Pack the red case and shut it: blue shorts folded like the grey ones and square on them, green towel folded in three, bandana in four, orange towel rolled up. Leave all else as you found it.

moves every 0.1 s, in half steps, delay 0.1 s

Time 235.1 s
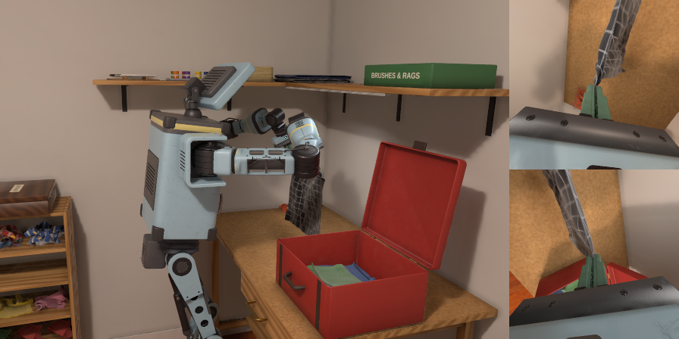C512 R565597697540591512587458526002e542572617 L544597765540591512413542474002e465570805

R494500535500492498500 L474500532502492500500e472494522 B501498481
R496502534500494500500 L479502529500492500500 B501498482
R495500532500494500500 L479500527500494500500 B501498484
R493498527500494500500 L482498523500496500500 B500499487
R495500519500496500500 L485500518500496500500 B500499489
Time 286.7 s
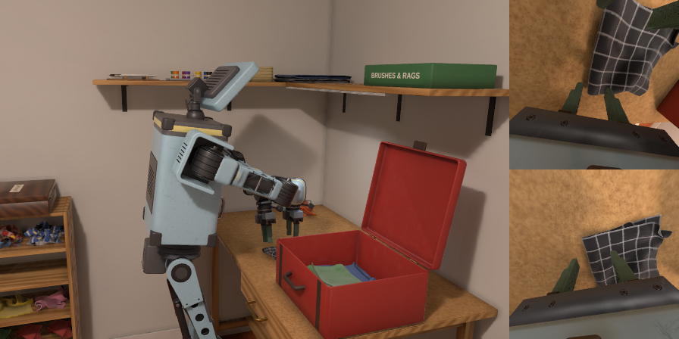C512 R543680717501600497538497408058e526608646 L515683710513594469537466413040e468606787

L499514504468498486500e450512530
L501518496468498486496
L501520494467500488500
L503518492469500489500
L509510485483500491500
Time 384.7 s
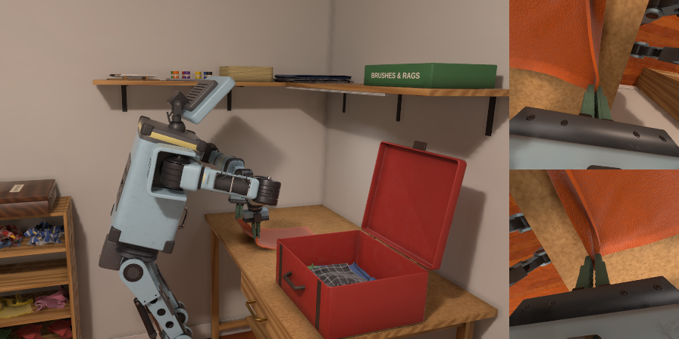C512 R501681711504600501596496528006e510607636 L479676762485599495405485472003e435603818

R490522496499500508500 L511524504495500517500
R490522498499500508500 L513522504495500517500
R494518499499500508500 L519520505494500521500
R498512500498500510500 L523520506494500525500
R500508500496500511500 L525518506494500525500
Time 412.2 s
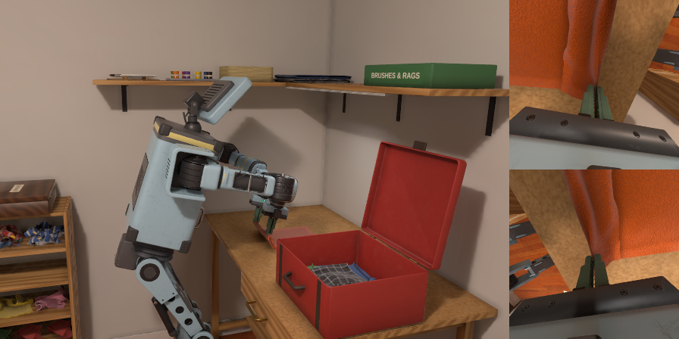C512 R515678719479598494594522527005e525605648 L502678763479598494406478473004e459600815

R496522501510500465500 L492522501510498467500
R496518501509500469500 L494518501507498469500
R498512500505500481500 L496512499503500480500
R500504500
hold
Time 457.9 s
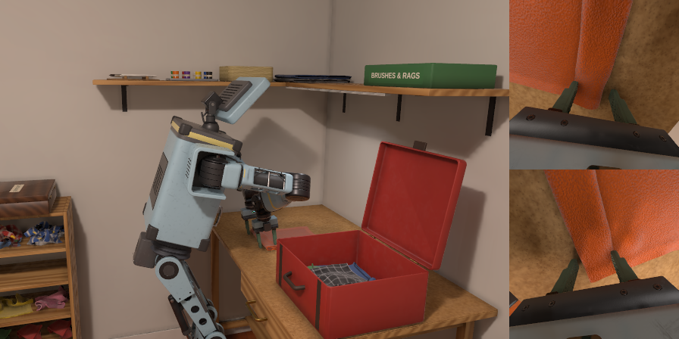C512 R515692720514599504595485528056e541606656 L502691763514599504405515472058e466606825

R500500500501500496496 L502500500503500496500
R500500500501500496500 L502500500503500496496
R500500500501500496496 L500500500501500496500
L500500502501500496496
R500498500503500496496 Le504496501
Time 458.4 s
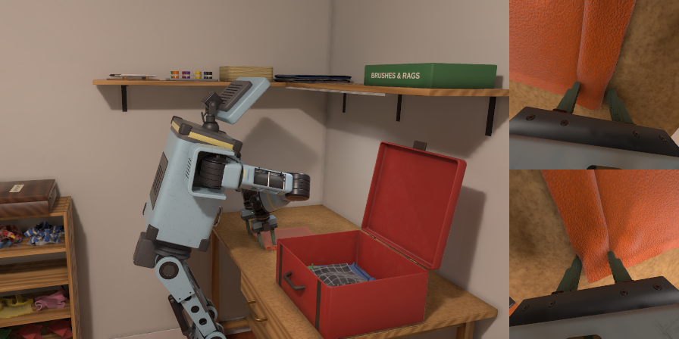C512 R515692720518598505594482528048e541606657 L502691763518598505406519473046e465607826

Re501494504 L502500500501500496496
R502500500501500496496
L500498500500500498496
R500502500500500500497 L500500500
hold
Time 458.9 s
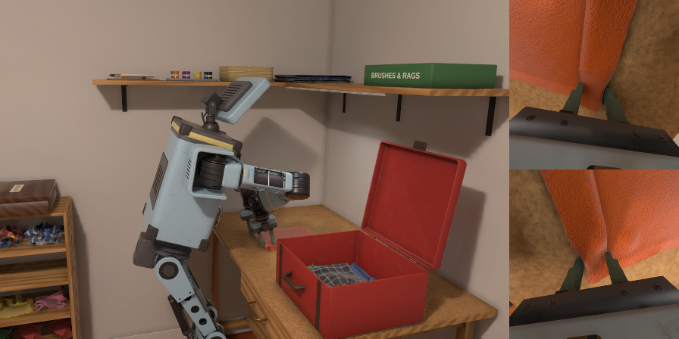C512 R515692720520598506594479527037e541605657 L502691763520598506406521473038e466607826

R500500500
L500500500500500502497
R500500500497500506500 L502500500499500506496
R502498500496500513497 L502500500496500511500
R502498500495500515500 L502498500495500515500
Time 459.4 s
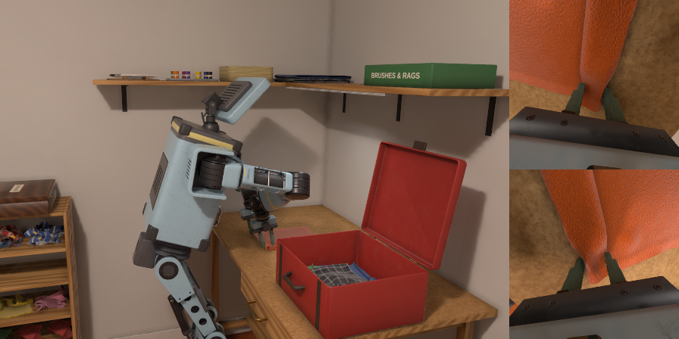C512 R515691720515599504595484528034e541605657 L502691763515599504405516473034e466606825

R502498500495500515497 L502498500495500515500
R502498500495500515500 L502498500495500515500
R500498500497500516500 L504498501495500515497
R502498500497500516500 L504498501495500515500
R502498500495500517500 L502498500495500515500
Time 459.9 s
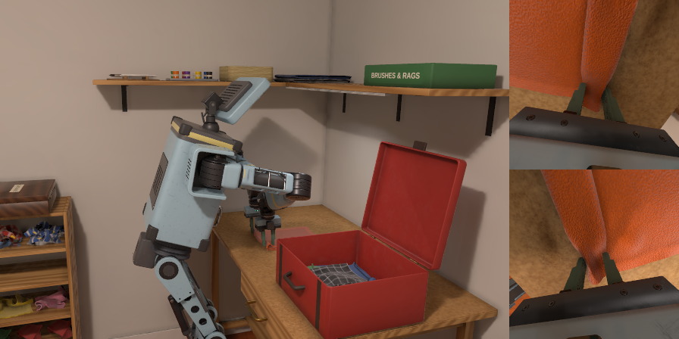C512 R515691720501600500596499528031e542605654 L503690763500600500404500472031e469604825

R502498500495500517500 L502498500495500515500
R500498500495500519497 L502498500495500519497
R500498500495500519500 L502498500495500519500
R502498500495500519500 L502498500495500519500
R502498500495500519500 L502498500495500519500
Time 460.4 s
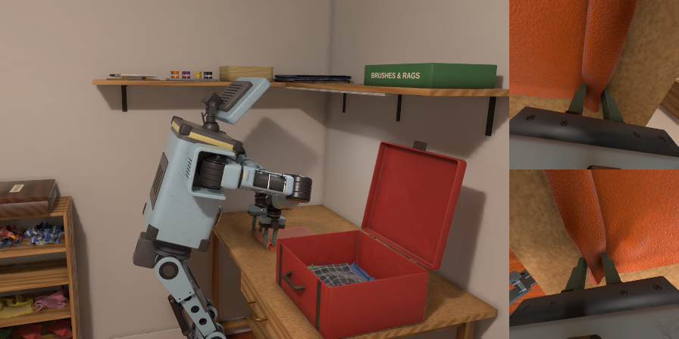C512 R516690720483598495594518528028e542607653 L503689763483598495406482473028e472603823

R500498500495500519500 L502498500495500519500
R500498500495500519500 L500498500495500519500
R502496500495500519497 L502498502495500517497e516498489
R502496500495500519508 L502498500495500517500
R500498500495500517500 L502496500495500517500
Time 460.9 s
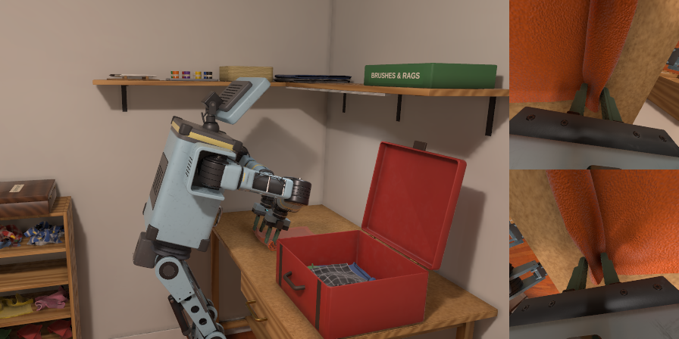C512 R516689720465593490589536526027e541611653 L504689763466593490410464474025e476603820

R500500500496500511500 L500498500498500512500
hold
hold
L500500500500500500503
hold
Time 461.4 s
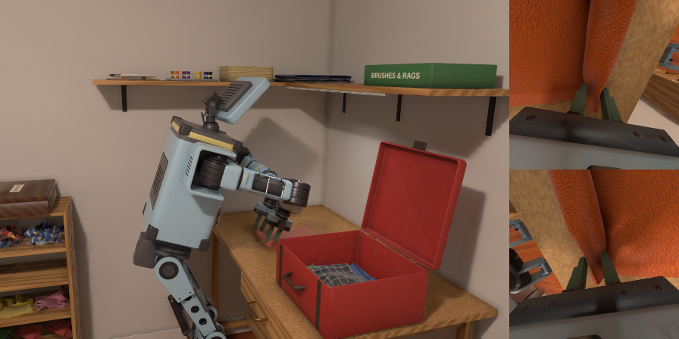C512 R517689720461591488588541526027e540612654 L504688763461591489412459474026e477604819

hold
L500500500500500500497
hold
hold
R500502500504500490497 L500502502502500490500
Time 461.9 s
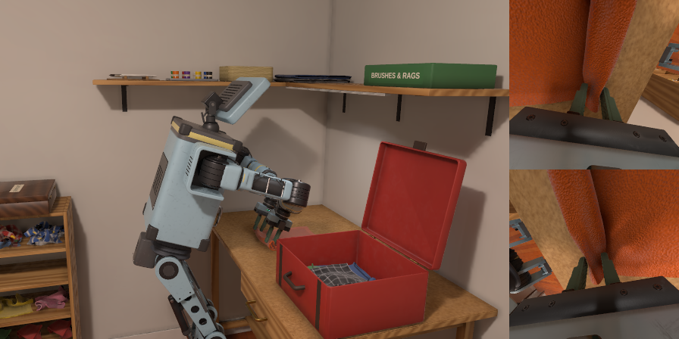C512 R517689720461591488588541526027e540612654 L504688763461591489412459474025e477604819

R500504500505500483496 L500504502505500483497
R502504500506500479500 L500504500506500479500
R502506500506500479500 L502504500506500479500
R502504500505500481500 L502504500505500481500
R504504501505500481497 L502504500505500483497
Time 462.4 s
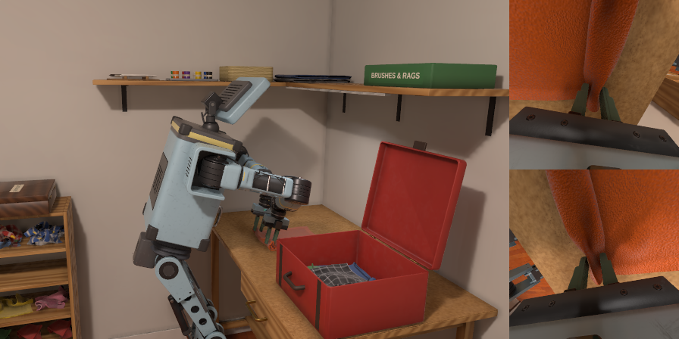C512 R517690720478597493593523528023e541608653 L504689764478597493406477473022e474603822

R504504501505500485500 L502504500504500487500
R502504500503500492497e502488502 L502502500504500490497
R504502501501500494500e502490502 L504502501501500494500
R504502501501500494497 L504502503501500494497
R502504500501500494500 L504502503501500494500
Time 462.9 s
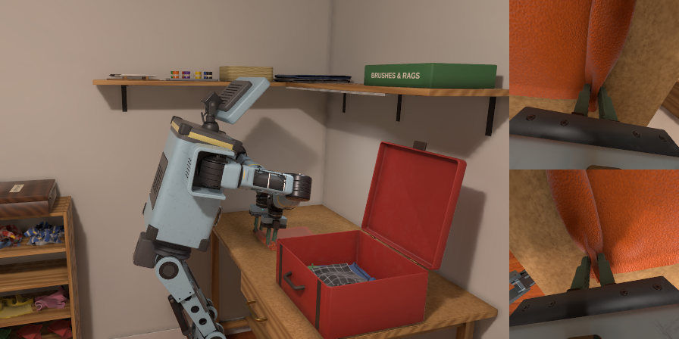C512 R517690721487599496595513528014e542606653 L505690764487599496405486473014e472603823

R502504500501500494497 L504500501501500494497
R502504500501500496500 L504502501503500494500
R502504500501500496500 L504502501503500494500
L502502500
hold
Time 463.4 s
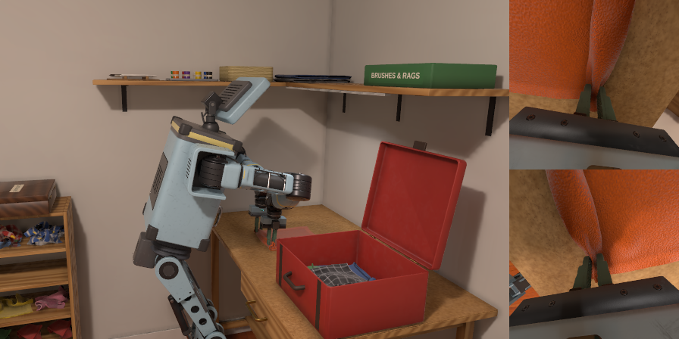C512 R518691721491600498596509528012e542605654 L505690764492600498404491472012e472603823

hold
R500496498499500508500 L502496500496500510500
R498492498495500517500 L500490500495500517500
R498490500494500521500 L500488500495500519500
R500486502494500521500 L500488500495500519500
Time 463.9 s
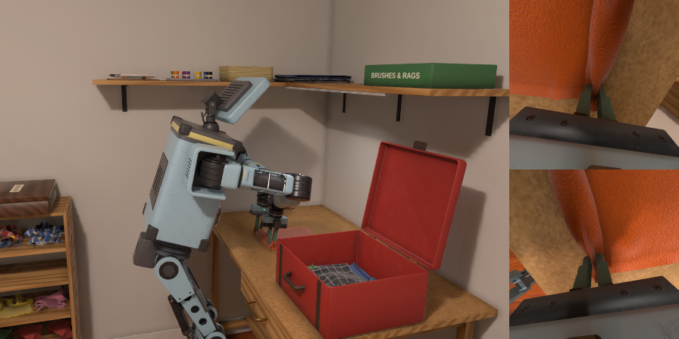C512 R518689721481598495594519528011e542606653 L505688764481598495406481473012e473602822

R500486500494500521500 L500486500494500521500e516492491
R498488500495500519500 L500488500495500519500e516492491
R498492500496500511500 L500492500496500511500
hold
hold
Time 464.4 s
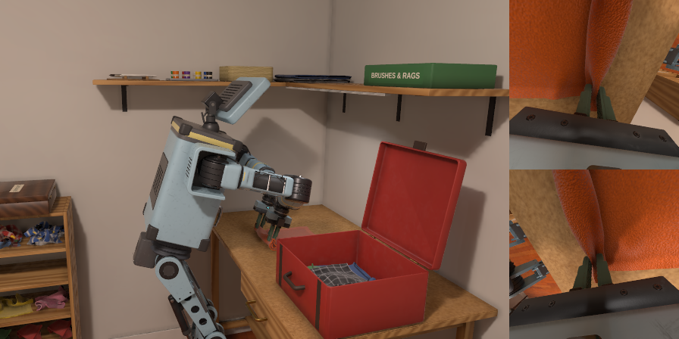C512 R518686721469595491591533527011e541608653 L505686764469594491409467474012e476601821

R500500500
R502500500500500502500
R502502500499500508500 L502502500499500508500
R502504500495500515500 L502504500495500515500
R502504500495500517503 L502504500495500517500
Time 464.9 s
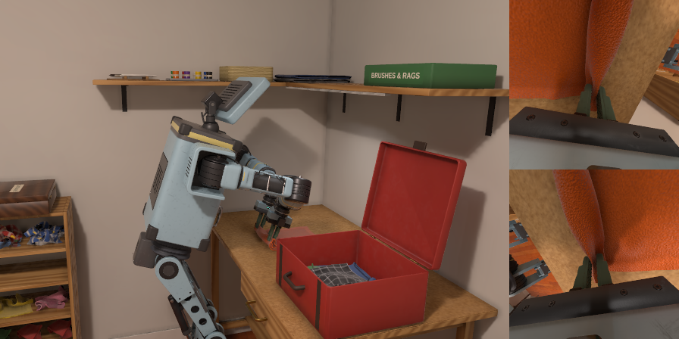C512 R518687721463592489589539526011e541609654 L505686764463592489411462474012e477602819

R502502500495500517500 L502502500495500517500
R502500500495500519497 L502502500495500519500
R504500501495500519500 L504502501495500519500
R504502501495500517500 L504502501495500517500
R502502502495500517500 L502502500495500517500
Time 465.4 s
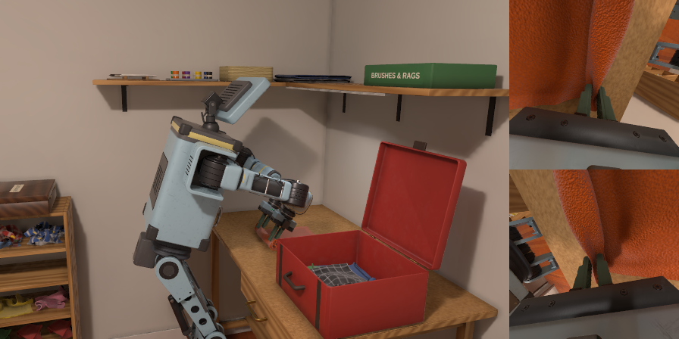C512 R519687721448584485580555524011e538614658 L506687764448584484420445477011e481606815

R502502502495500517500 L502502500495500517500
R502502500495500517500 L504502501495500517500
R506502501495500517500 L506504503497500518500
R510504502495500515500 L510504504497500516500
R510504504496500513500 L510504504496500513500
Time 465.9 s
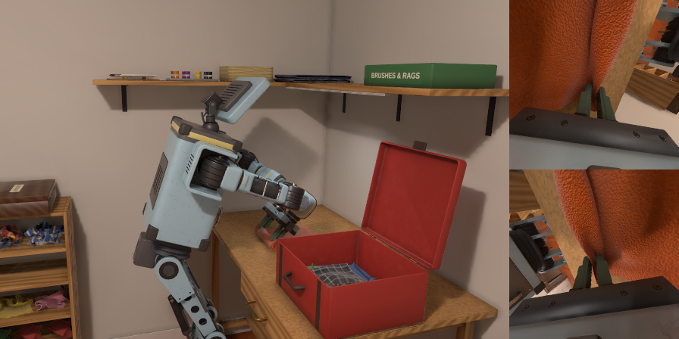C512 R520688721435573481570568520011e534618664 L508687765435573481430432479011e486610809

R510502504496500513500 L510504504496500513500
R510504504496500513500 L510504502496500513500
R510504504498500514500 L510504502498500514500
R506502501499500508500 L506504501
L502502500500500502500
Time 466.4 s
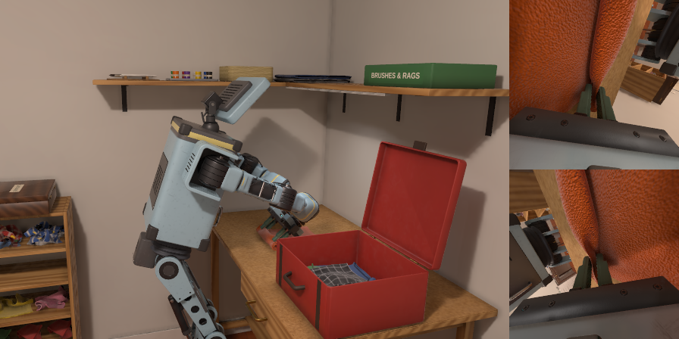C512 R523689722426564479562577518012e528621673 L510688765427564478438423482011e490614803

hold
R500500500500500500500
hold
hold
R502502500501500492506 L502502502501500492506e499486508
R504502501503500484510 L502502502505500485510e495480517
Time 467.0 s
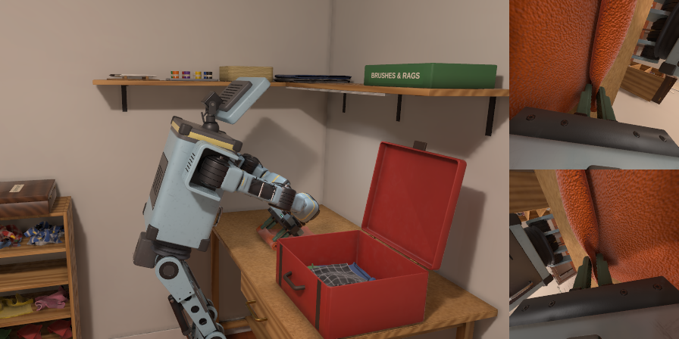C512 R523689722427565479562576518013e529621672 L510688765427565478438424482011e489613804

R504500501505500483500 L502500500505500483500
R504502501505500483504 L504500501505500483504
R506500501505500483500 L506500501505500483500
R504500503505500483504 L506502501505500483504
R504500503505500483500 L506500501505500483500
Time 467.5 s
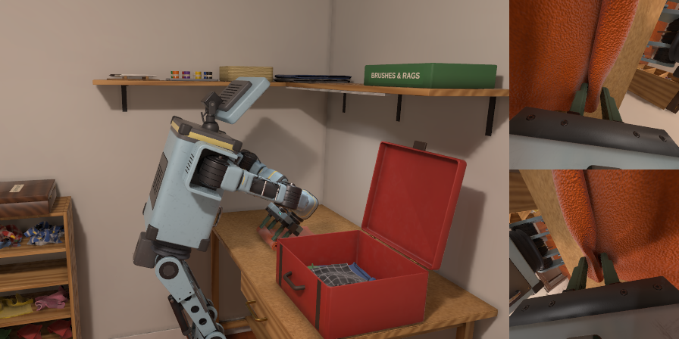C512 R524689722439577482574564522030e534617664 L511688766438577482427436478028e486609809

R506500501505500483500 L508500503505500483503
R508500501504500487500 L508500503502500486500
R510500502503500492504 L510500502502500490500
R508502503501500494500 L510500502503500492500
R510500504501500492500 L510500502503500492504
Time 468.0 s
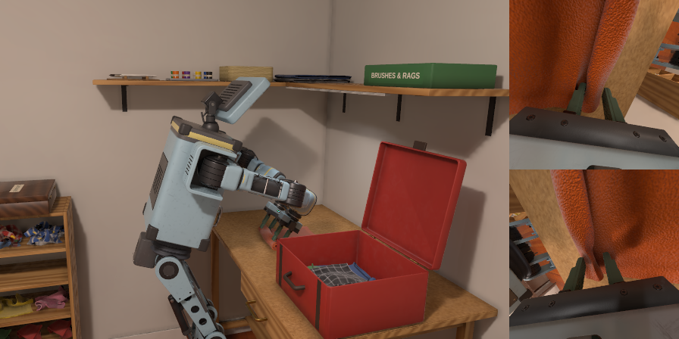C512 R526689723449584485581554524034e537614661 L513688766449585485419447476031e484606812

R508500503503500492500 L510500504501500494500
R510500502503500494504 L510500504501500494500
R510500502501500494500 L510502504501500492500
R510500502501500492500 L508502501501500492505
R510500504501500492500 L508500501503500492500
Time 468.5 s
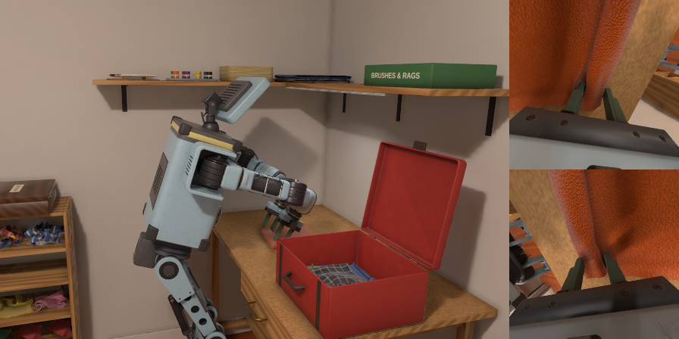C512 R528689724454588487584547525038e538612660 L515688767454588486416452475040e484605813

R508500503501500494500 L510500504503500494500
R506500501501500496500 L506500503501500496500
R502502498500500498503
hold
R500500500
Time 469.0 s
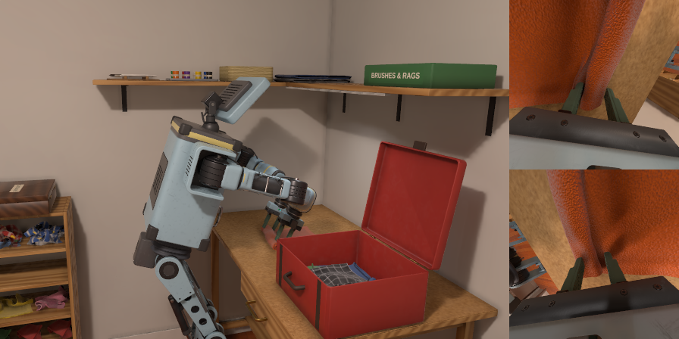C512 R530689724458590487586544525041e538612660 L517688767458590488414456475040e483605813

hold
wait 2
R502490500503500496505 L504490501501500496506
R506480503503500492512 L508480501503500492512e499480508
R510474504501502492500e511472494 L510476502503500492500e499476508
R508478501502500490506 L508478503504500490507e494480509
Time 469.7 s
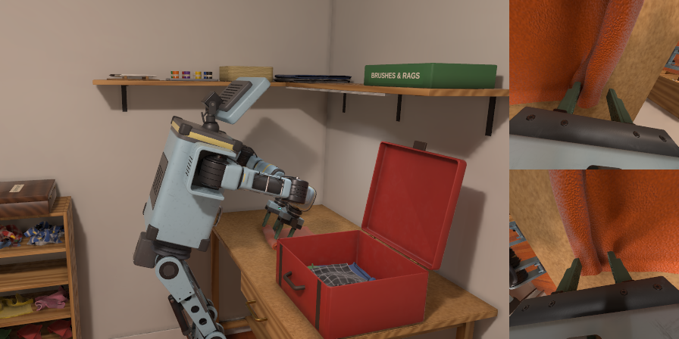C512 R530686724461592489588540526053e540608659 L518685768461592489412460474052e483602815

R502484500505500483500 L502482502505500483500e485480518
R494490499508500475507 L494488499506500475507
R489492496507500471500 L490492498507500471500
R489490496507500469508 L492490499509500471507
R490492496509500469500 L492492497509500471500
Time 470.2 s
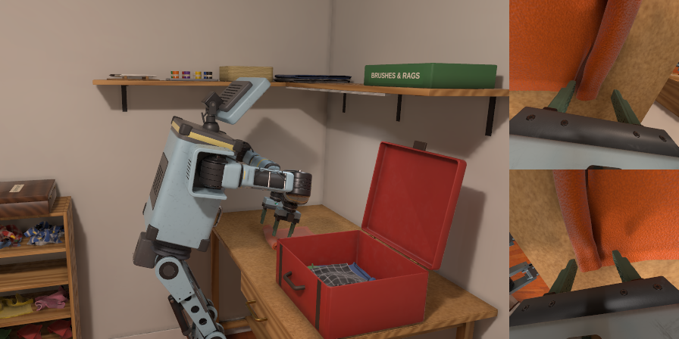C512 R529682724481598494594520527072e543600655 L517681768481598495406480472073e477597821

R490492498509500471506 L494492497507500471507
R490490498507500471500 L492490497507500471500
R490490498507500473500 L492490499509500473500
R494494499505500485500 L496494499505500485500
hold
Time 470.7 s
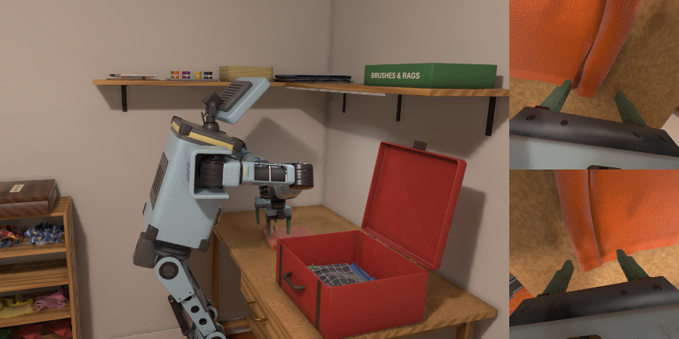C512 R526680723508600502596492528080e544594654 L515679767508600502404508472080e471595825

R500500498500500500500
L500500500500500500500
R500500500
R500500500500500498500 L498500500500500498500
R496502499504500489500 L502502500504500490500e498498502
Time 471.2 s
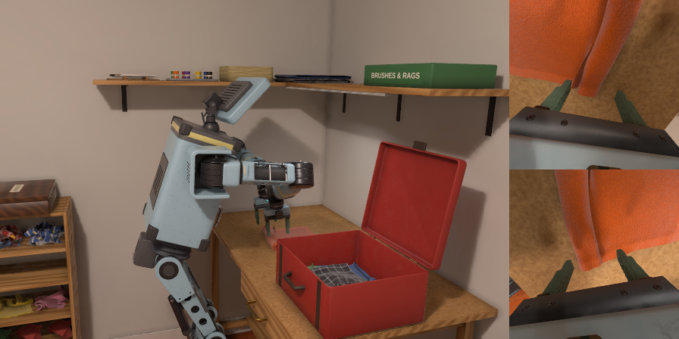C512 R527679723508600503596491528080e544594654 L515679767508600503404509472080e471596825

R494504499506500479500 L504506501505500481500
R492504499506500477500 L504506501506500475500
R492504499506500475500 L502506502508500475497
R492504499508500475500 L504502503508500475500
R492506499506500477496 L504504501506500477500
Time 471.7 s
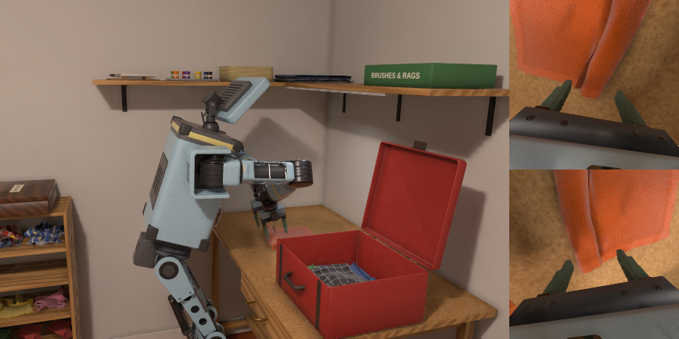C512 R525680723528596508592471527080e543593658 L516680767528596509408529473077e468598826

R496510497503500480500 L502510500505500483500
R496516499504500487500 L500516500504500487497
R496518499504500490500 L498518498502500488500
R498518498502500490497 L498518498502500490500
R498518500502500488500 L498518500504500490500e503512496
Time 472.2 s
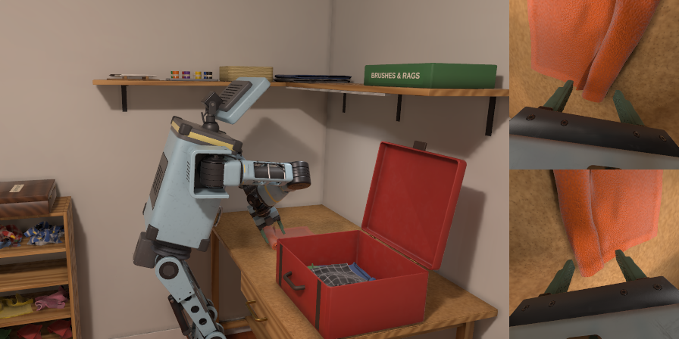C512 R523684722541590512587457525073e541596662 L517684767542590512414543474074e467604826

R498518500504500490496 L498518500504500490496
R500512500 L500512500
R500506500500500500496 L500506500500500500496
R500504500 L502504500
R500504500500500502496 L502504500500500502496
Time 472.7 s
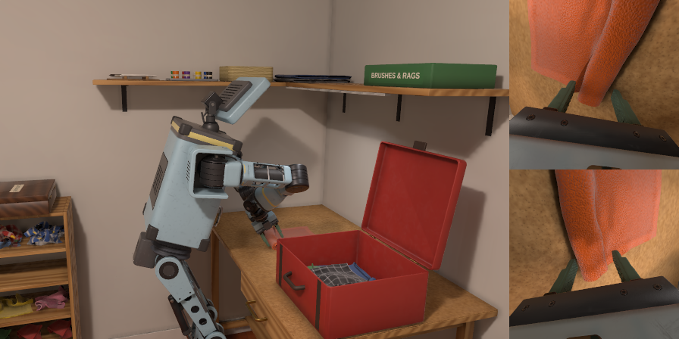C512 R523687722546588513584452524065e540599664 L517687767546588514416548475066e467606825

R502504500 L502506500
R502504500500500502496 L502504500500500502496
R502506500 L500504500
R502504500500500500496 L502504500500500502496
R502504500500500502500 L502506500
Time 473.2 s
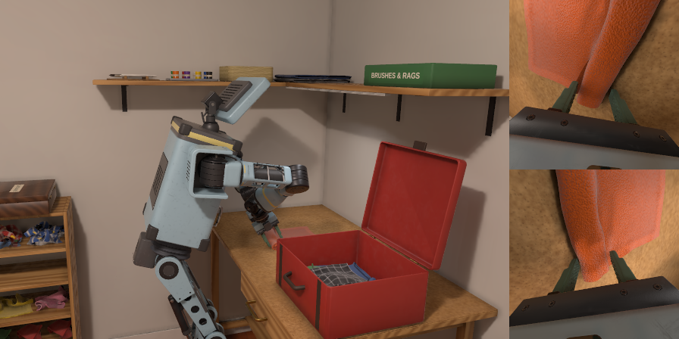C512 R524689722545588513585453524053e540600663 L517688767545588513415547475054e468606824

R502504500500500502496 L502504500500500500496
R502504500 L500504502500500502500
R502504500498500500496 L500504502498500502496
hold
R500502500500500500496 L502500500500500500496
